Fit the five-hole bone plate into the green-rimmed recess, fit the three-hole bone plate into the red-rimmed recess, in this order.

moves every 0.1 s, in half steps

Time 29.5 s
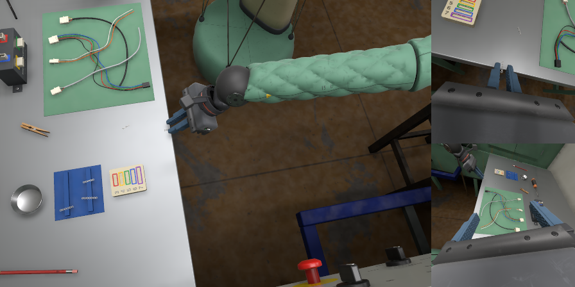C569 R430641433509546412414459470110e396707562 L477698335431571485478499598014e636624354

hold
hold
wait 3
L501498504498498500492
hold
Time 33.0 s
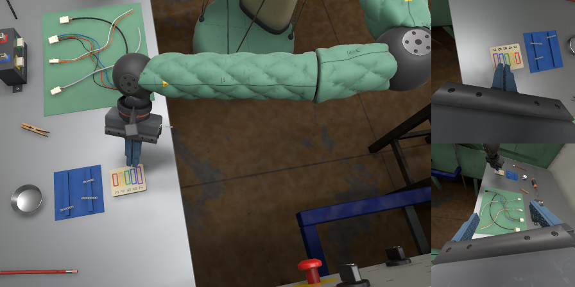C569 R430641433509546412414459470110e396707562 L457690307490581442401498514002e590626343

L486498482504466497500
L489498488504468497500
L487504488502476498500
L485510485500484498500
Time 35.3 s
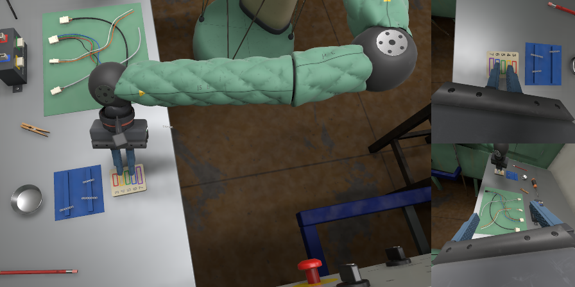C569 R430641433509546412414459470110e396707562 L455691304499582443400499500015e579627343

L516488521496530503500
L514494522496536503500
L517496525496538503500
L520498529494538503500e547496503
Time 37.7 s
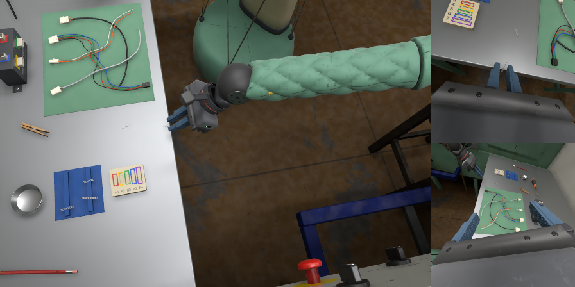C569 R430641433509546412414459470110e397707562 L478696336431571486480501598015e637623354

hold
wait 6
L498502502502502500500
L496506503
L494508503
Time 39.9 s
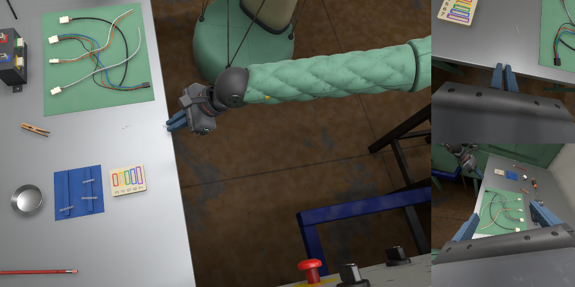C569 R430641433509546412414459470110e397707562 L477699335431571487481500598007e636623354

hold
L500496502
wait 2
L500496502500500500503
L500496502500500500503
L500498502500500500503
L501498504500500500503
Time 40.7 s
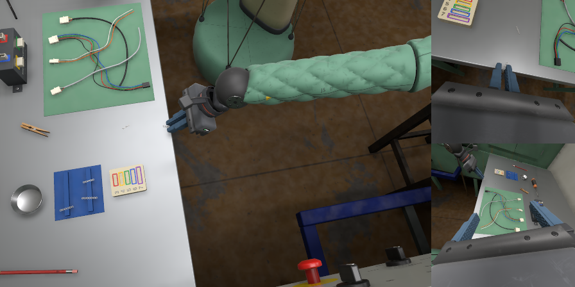C569 R430641433509546412414459470110e397707562 L477699335431571487481499598011e636623354

hold
L498496502500500500496
hold
hold
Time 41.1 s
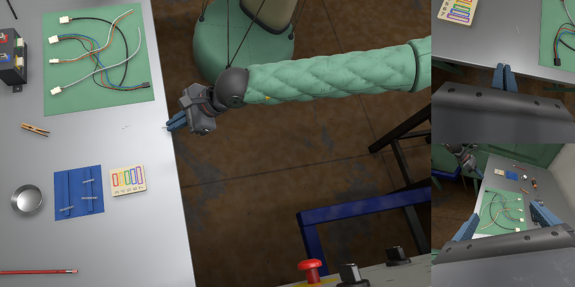C569 R430641433509546412414459470110e397707562 L477699335431571487481499598004e636623354

hold
L500492502500498500500
L500490502500496500500
hold
L501494504
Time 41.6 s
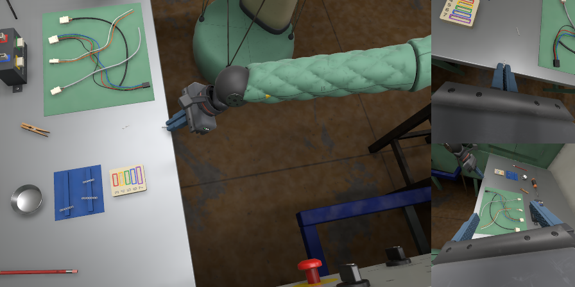C569 R430641433509546412414459470110e397707562 L477698335431571486480499598004e636623354

hold
hold
L498480500500492500500
L495464497502484500500
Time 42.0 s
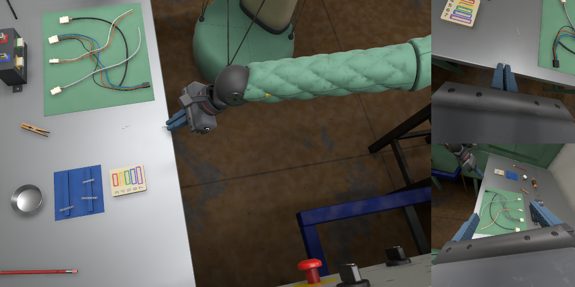C569 R430641433509546412414459470110e397707562 L477696335431571485478499597004e636623354

L490460490502476498500
L484468481502470498500
L484480479504466497500
L488490482504464497500
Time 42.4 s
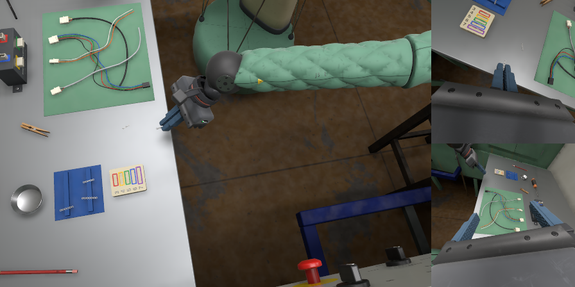C569 R430641434509546412414459470110e397707562 L474690331437572473458497591004e632623352

L488494480504462497500
L484496481504464497500
L481496477504464497500e441504481
L481496477504464497500e439502481
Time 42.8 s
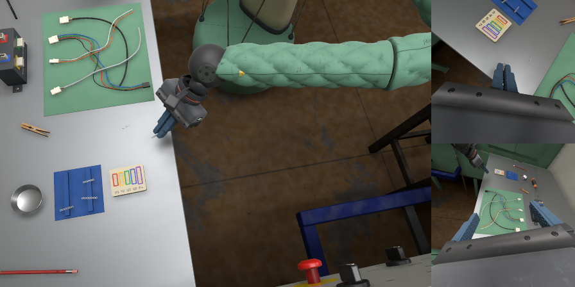C569 R430641433509546412414459470110e396707562 L471690326448575459435495575004e624624349

L481496475504464497500
L483496475504462497500
L481496475504462497500
L483496477504464497500
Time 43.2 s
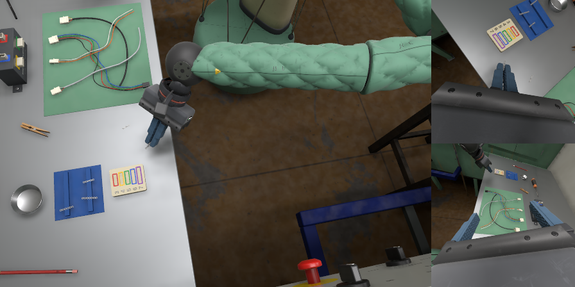C569 R430641433509546412414459470110e396707562 L467690320462577449416495555004e612625346

L481496477504464497500
L483496477504464497500
L482496479504462497500
L484496479504462497500
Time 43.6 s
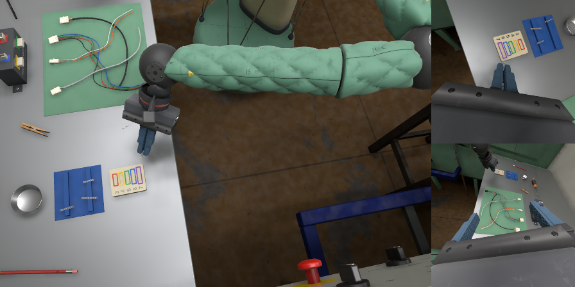C569 R430641433509546412414459470110e396707562 L463690315478580443405495529004e600626344

L482496479504464497500
L484498479504464497500e430502495
L484498479504464497500
L484494479502464498500
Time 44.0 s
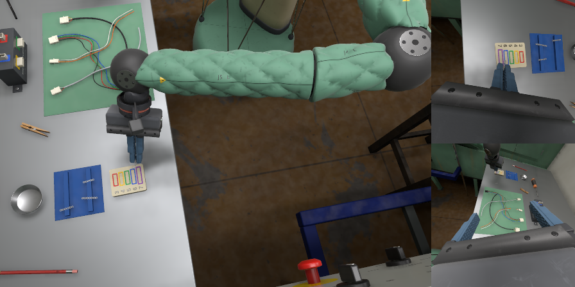C569 R430641433508546412414458470110e397707562 L459690310495582442400496503004e587626343

L484496483503464495500
L487496486504464497500
L492498491504464497500
L495500493504466497500
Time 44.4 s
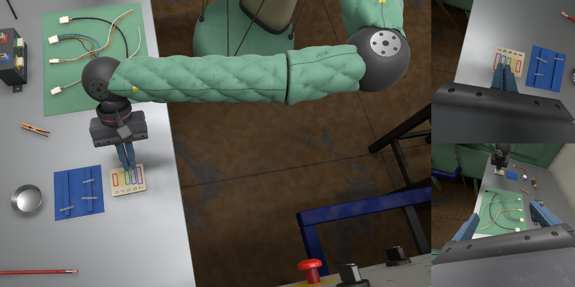C569 R430641433509546412414459470110e397707562 L457691306512583446403498476004e575628343

L488504490502474498500
L485510485502482498500
L490512490500490500500
L497508496500494500500
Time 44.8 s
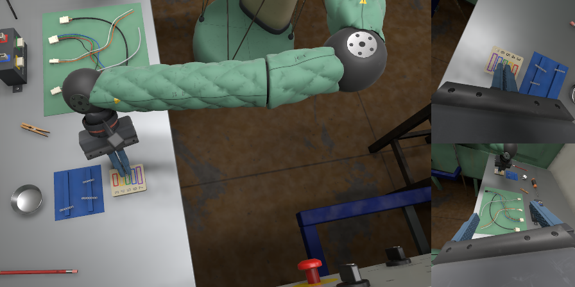C569 R430641433509546412414459470110e397707562 L454693303521584450408500462004e568630344

hold
hold
hold
hold
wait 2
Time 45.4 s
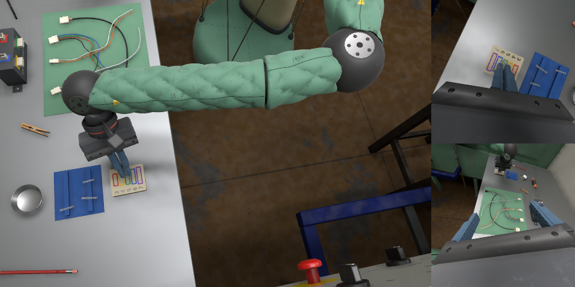C569 R430641434509546412414459470110e397707562 L454694303522584450408500460004e567630344

L500498502505504503500
L500502502509508504500
L500504502511510506500
L499504504511512506500e502504500
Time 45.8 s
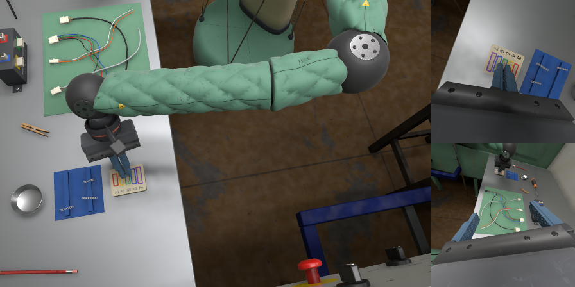C569 R430641434509546412414459470110e397707562 L454695303516588455406500466004e569631344

L501502504511510504500
L500500502507506503500
L500500502504504501500
L500500502
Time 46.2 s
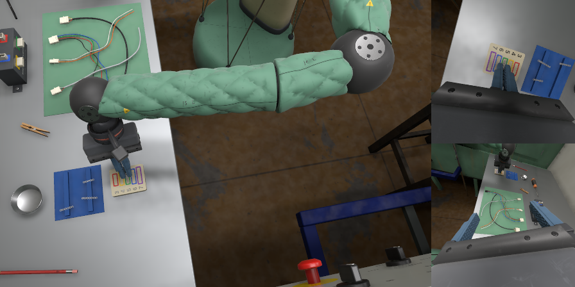C569 R430641434509546412414459470110e396707562 L454696303513590458404500470004e571631344

hold
L500498502
hold
hold
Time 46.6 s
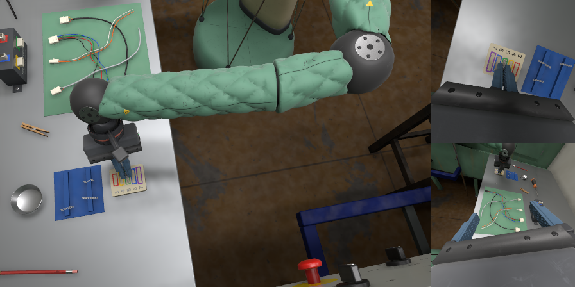C569 R430641433509546412414459470110e396707562 L454696303513590458405500470004e571631344

L500496502498500500506
hold
hold
hold
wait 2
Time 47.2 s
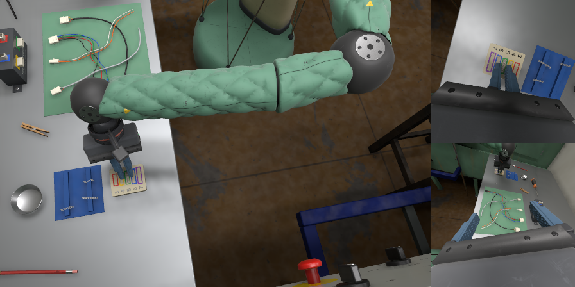C569 R430641434509546412414459470110e396707562 L454696303513590458405500470010e572631344

L501488504500502500500
L499478506498506500500
L499466515496514501500
L501462524494520503504
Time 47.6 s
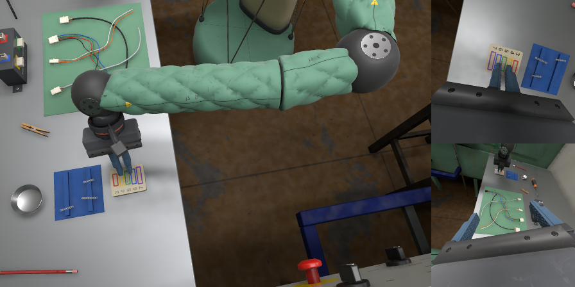C569 R430641433509546412414459470110e396707562 L454692305509589455403499477010e573630343

L501470528493528503500
L503486526490534502500
L502496530490536502500
L503500538491536504500
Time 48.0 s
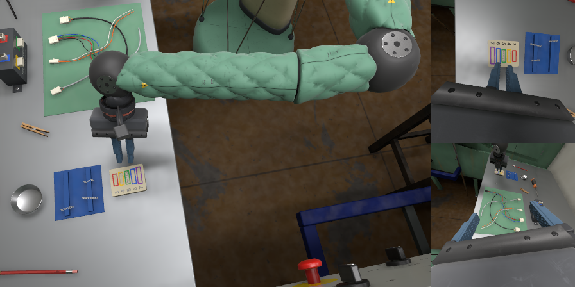C569 R430641434509546412414459470110e396707562 L454689311496586449400496502014e581628343

L505500544491536504500
L507498546489536504500e537500501
L505496546489538504500e535500501
L505498544490536502500e533502502
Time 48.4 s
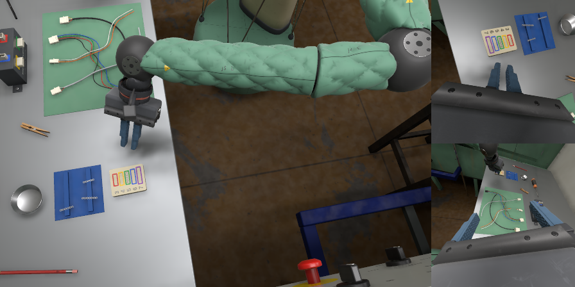C569 R430641434509546412414459470110e396707562 L455690320478581446405494530014e591628343

L505500546490536502500e529504502
L505498546491538504500
L505498546491538504500
L505498546491536504500
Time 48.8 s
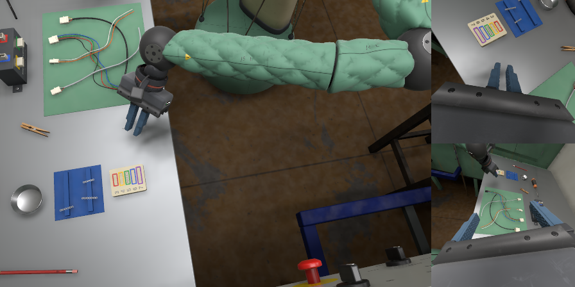C569 R430641433509546412414459470110e396707562 L456690330462576448417496555014e600628344

L505498546491536504500
L505498546491536504500
L504498542491532504500
L503498536492528502500
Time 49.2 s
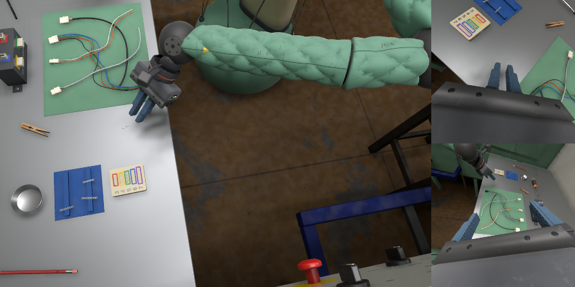C569 R430641434509546412414459470110e396707562 L457690339448572454433499574014e608628345

L503498526494520501500
L503498518496514501500
L502498512
hold
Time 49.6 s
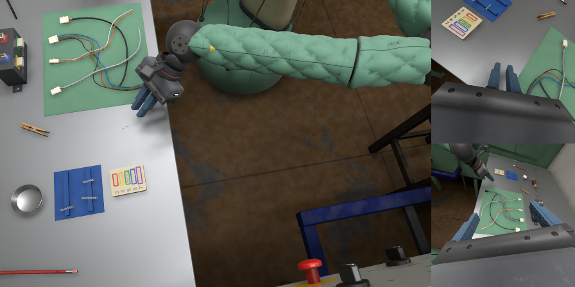C569 R430641433509546412414459470110e396707562 L458691342444571457440500580014e611628346

hold
hold
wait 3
L489498494500500500497
L477502486
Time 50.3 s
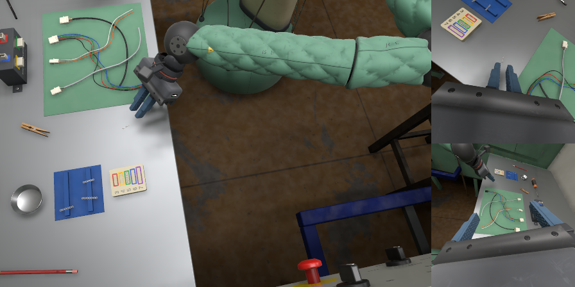C569 R430641434509546412414458470110e396707562 L456691341444571457440500580014e610628346

L467504478
L462506473e458502492
L464512474e460506494
L474514481e469510496
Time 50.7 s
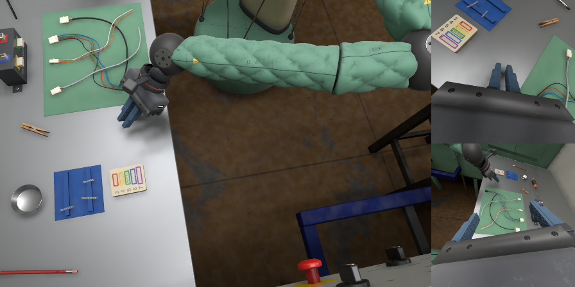C569 R430641433509546412414459470110e396707562 L448694335444571457440500580011e603629345

L486512491e475510497
L496512499e487512498
L500510502e492512500
L500506502e492506500
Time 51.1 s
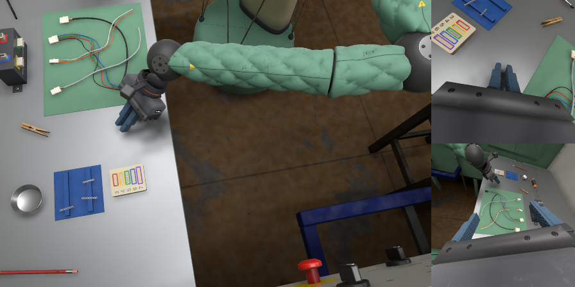C569 R430641433509546412414459470110e396707562 L447697334444571457440500580011e601630344

L501506504e487506498
L500502502e487502498
L500502502
L500498502
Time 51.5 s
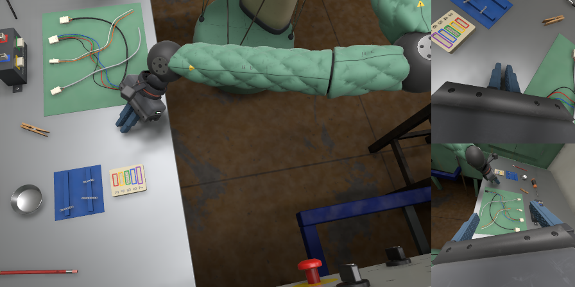C569 R430641433509546412414459470110e396707562 L447698334444571457439500580011e601630344

hold
hold
L500498502500500500496
hold
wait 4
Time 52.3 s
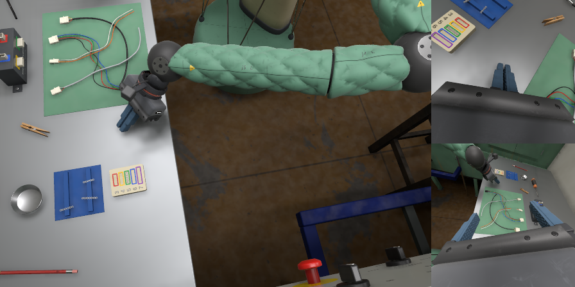C569 R430641433509546412414459470110e396707562 L447698334444571457439500580004e601630344

L505498505500504500500
L512498508500506500500
L518498511500508500500
L523498514500512500500
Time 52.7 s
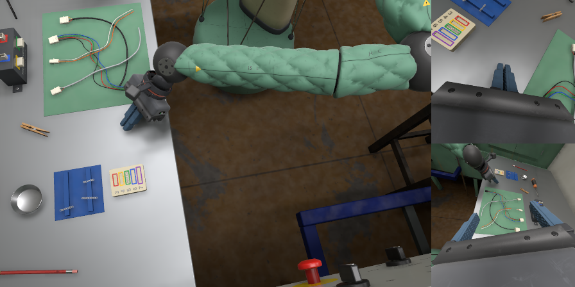C569 R430641433509546412414459470110e396707562 L450698335441570460444500583004e604630345

L527498515500516500497
L531500514500518500503
L533500514500522500500
L538502515500524498500
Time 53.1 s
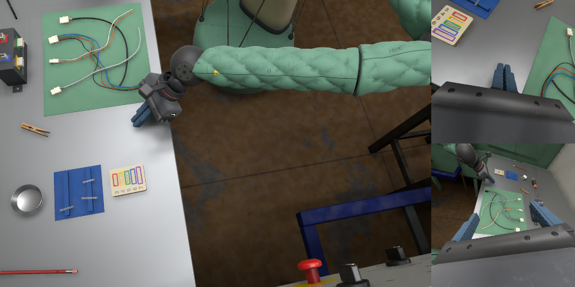C569 R430641434509546412414459470110e396707562 L456698338435570469457500590003e613628346

L540500517500524498500
L540500517502522500500
L542500514502522498500
L537500513502520498500
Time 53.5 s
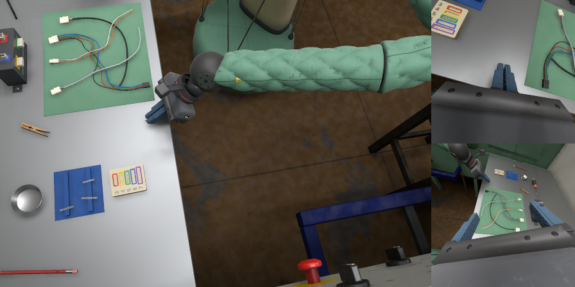C569 R430641433509546412414458470110e396707562 L465698340432570480472500596003e623625349

L535500512500516498500
L530500508500512500500
L526500509502508498500
L522500508500506498500
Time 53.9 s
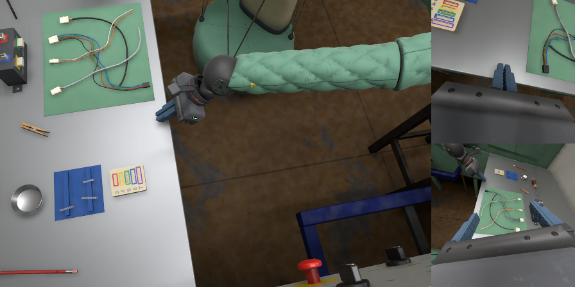C569 R430641434509546412414459470110e396707562 L471698342430570486480500598003e630623351

L515500505
L511500504502502498511
L507500505
hold
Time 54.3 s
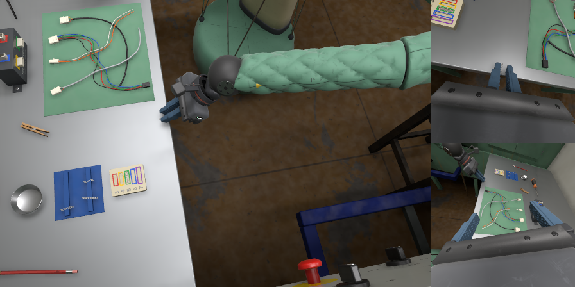C569 R430641434509546412414459470110e396707562 L473698343430570487482499598014e632623352

hold
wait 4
L498496498
L493492497
L485492495
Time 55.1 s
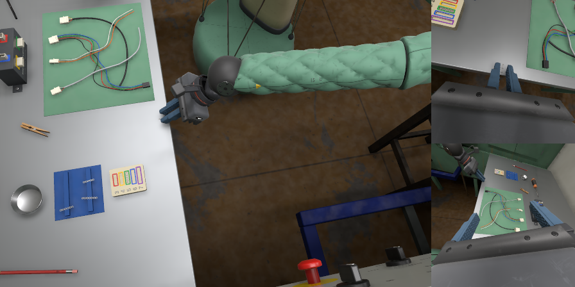C569 R430641433509546412414459470110e396707562 L472698342430570487481499598014e632623352

L483494497
L488496500
L496498501
L500500502
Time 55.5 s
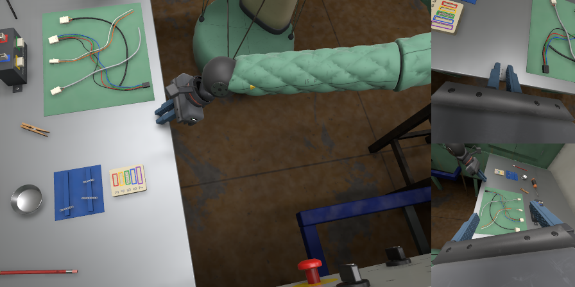C569 R430641433509546412414459470110e396707562 L470698341430571487481500598014e629623351

L502500502
L500500502
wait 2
L500500502500500500492
hold
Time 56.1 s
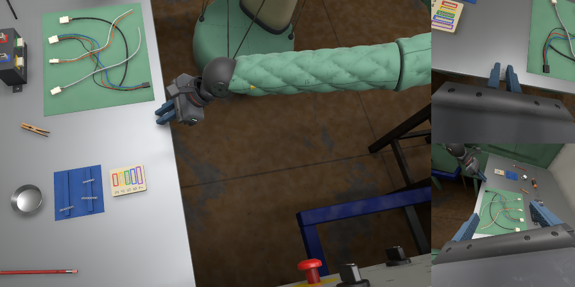C569 R430641434509546412414459470110e396707562 L470698341430570487481500598014e629623351

hold
hold
hold
hold
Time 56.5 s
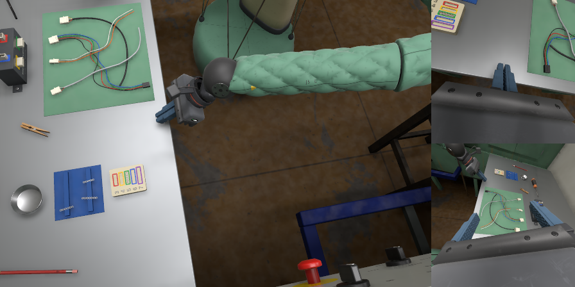C569 R430641433509546412414459470110e396707562 L470698341430570487481500598003e630623351

L503500506
L505500505
L509500504
L511500506
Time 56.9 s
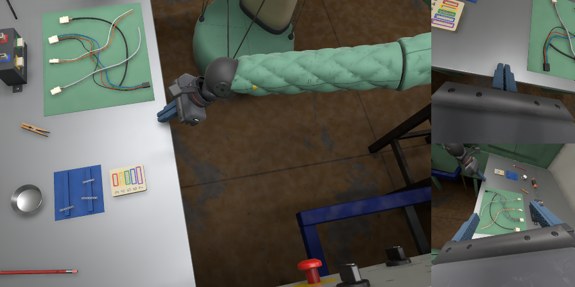C569 R430641434509546412414459470110e396707562 L471698341430570487481500598003e631623351

L509500504
L507500505500500500512
hold
hold
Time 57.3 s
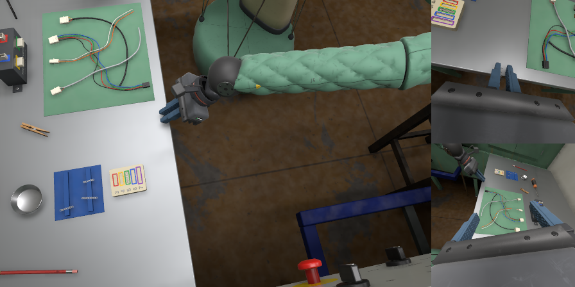C569 R430641434509546412414459470110e396707562 L472698342430570487482500598014e632623352

hold
hold
hold
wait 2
L510496500
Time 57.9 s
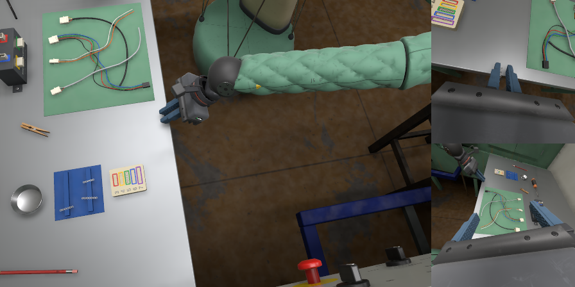C569 R430641433509546412414459470110e396707562 L472698342430570487482499598014e632623352

L518494500
L517496503
L511496506
L503500506
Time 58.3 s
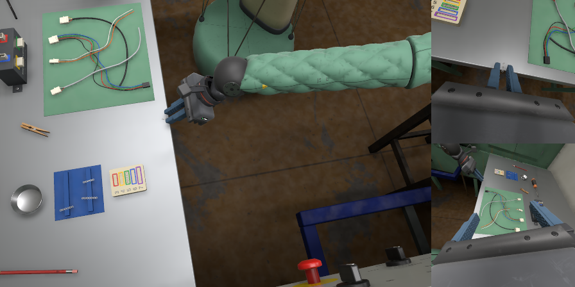C569 R430641433509546412414459470110e396707562 L476698342430570487481500598015e635623353

L498502502
L498502502
hold
hold
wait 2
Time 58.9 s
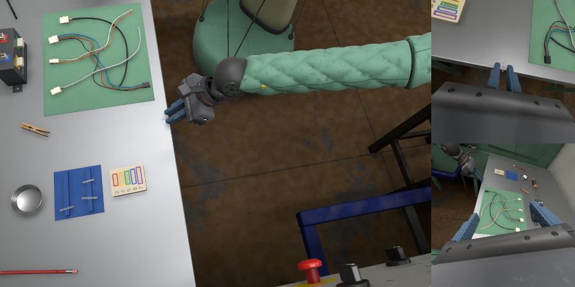C569 R430641433509546412414459470110e396707562 L476699342430570487481500598015e635623353

L498498502500500498492
hold
L498498502500500500500
hold
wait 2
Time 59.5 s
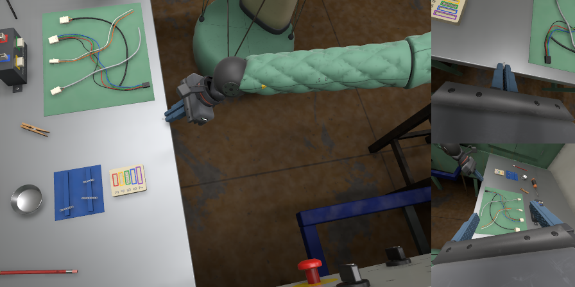C569 R430641433509546412414459470110e396707562 L476699342430570487481500598004e635623353

L500494502500498500500
L500490502500496500500
L498490502
hold
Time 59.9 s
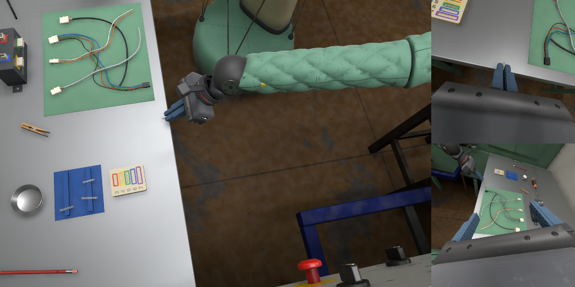C569 R430641433509546412414459470110e396707562 L475698342431571486480500598004e635623353

hold
hold
L500478500500492500500
L497462496502484500500
L487460488504476497500
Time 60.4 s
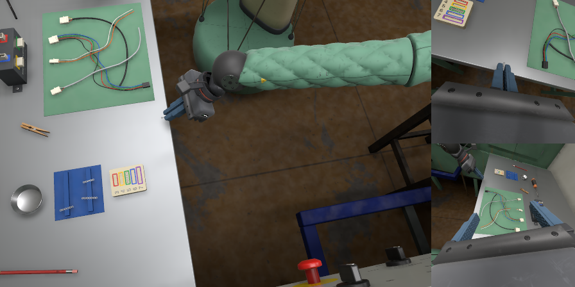C569 R430641433509546412414459470110e396707562 L475694341431571482474499597004e635622353

L482468479504472497500e462494485
L479480476504468497500
L483490475504464497500
L481496473504464497500
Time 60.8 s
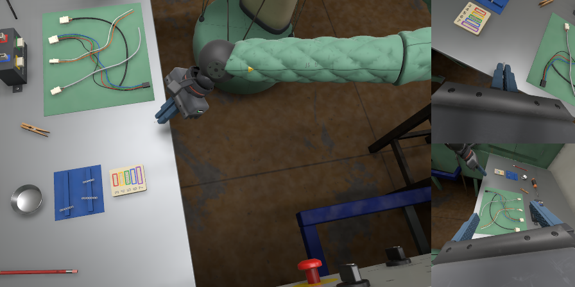C569 R430641433509546412414459470110e396707562 L471690336439573469452497588004e628622351

L477496468504464497500
L475496464506464497500
L475496466506464497500
L475496466503464495500
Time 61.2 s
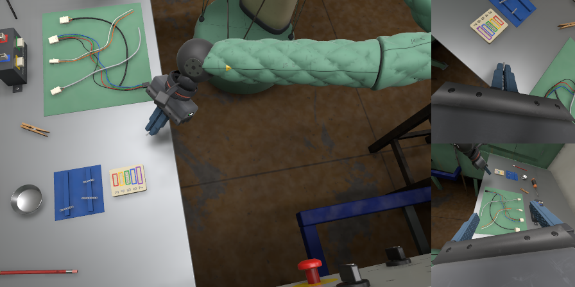C569 R430641433509546412414459470110e396707562 L466690328450576457430495572004e617623347

L475496466503464495500
L475496466504464497500e428502486
L475496466504464497500e430502487
L475496466504464497500e424500488
